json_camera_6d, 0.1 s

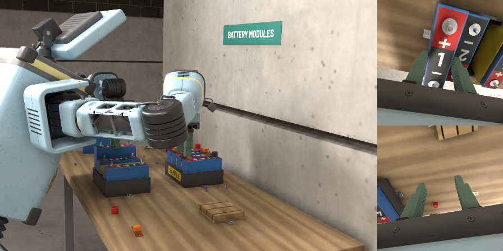R -15 75 1300, -3 99 17, 42 16 -89, 48. L -273 68 1602, -1 98 18, 42 17 -89, 40. Base. Camera 495, 3 -98 -17
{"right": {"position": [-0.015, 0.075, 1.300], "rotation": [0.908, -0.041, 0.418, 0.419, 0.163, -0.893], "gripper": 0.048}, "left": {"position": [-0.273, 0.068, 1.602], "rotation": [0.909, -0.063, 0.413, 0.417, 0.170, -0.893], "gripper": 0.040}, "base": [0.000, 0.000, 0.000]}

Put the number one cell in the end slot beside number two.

{"right": {"position": [-0.015, 0.075, 1.300], "rotation": [0.908, -0.041, 0.418, 0.419, 0.163, -0.893], "gripper": 0.048}, "left": {"position": [-0.274, 0.069, 1.602], "rotation": [0.909, -0.064, 0.413, 0.417, 0.171, -0.893], "gripper": 0.030}, "base": [0.000, 0.000, 0.000]}
